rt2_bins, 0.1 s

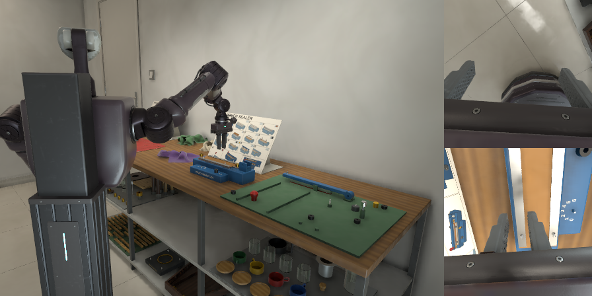R 541 -470 894, 1 -1 -100, -67 74 -2, 24. L 554 185 648, 0 0 -100, 0 -100 0, 110. Base. Camera -911 -370 1237, 97 -7 -23, -7 -100 2

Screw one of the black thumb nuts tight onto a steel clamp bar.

0 117 117 137 128 128 131 199 128 128 128 128 128 128 0 128 128 128
